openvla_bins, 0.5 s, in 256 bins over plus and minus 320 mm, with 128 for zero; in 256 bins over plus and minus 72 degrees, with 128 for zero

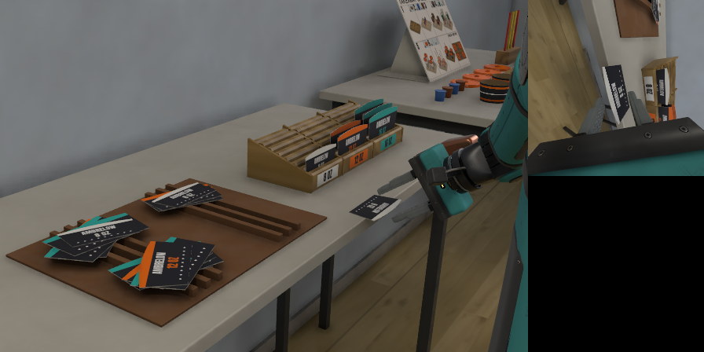R 221 46 1106, -68 38 62, -47 -88 3, 42. Camera 430, 2 -94 -34

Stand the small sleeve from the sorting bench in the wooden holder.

126 130 131 149 118 156 71
